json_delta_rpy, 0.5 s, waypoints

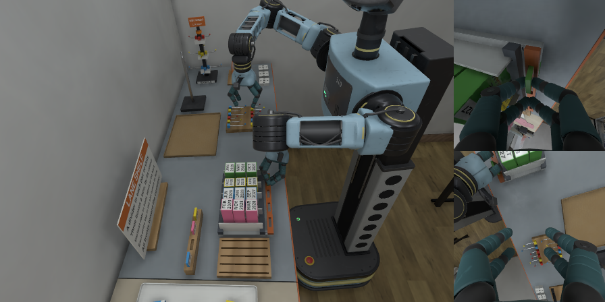R 381 -163 1072, 0 0 -100, 93 -37 0, 49, tips 19 -33 131, 19 32 131, -19 32 131, -19 -33 131. L 327 54 853, 35 45 -82, -93 12 -34, 1, tips 18 8 129, 19 -9 130, -19 -5 130, -19 5 130. Base. Camera 423 694 1656, 5 -72 -70, -99 5 -12

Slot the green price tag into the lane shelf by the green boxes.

{"right": {"position": {"x": 0.4, "y": 0.1, "z": -0.1}, "thumb": {"thumb_x": 0.0, "thumb_y": -0.2, "thumb_z": 0.0}, "index": {"index_x": 0.0, "index_y": 0.4, "index_z": 0.0}, "middle": {"middle_x": 0.0, "middle_y": 0.4, "middle_z": 0.0}, "ring": {"ring_x": 0.0, "ring_y": -0.6, "ring_z": 0.0}}, "left": {"position": {"x": 1.5, "y": 0.8, "z": -8.2}, "rotation": {"roll": -0.8, "pitch": -0.6, "yaw": 0.2}, "grip": 0.00, "thumb": {"thumb_x": 0.4, "thumb_y": -21.7, "thumb_z": -12.6}, "index": {"index_x": 0.0, "index_y": 34.1, "index_z": -24.2}, "middle": {"middle_x": 0.0, "middle_y": 32.4, "middle_z": -25.7}, "ring": {"ring_x": 0.0, "ring_y": -32.5, "ring_z": -24.8}}, "base": {"forward": 0.2, "left": 0.0, "turn_left": 0.0}}
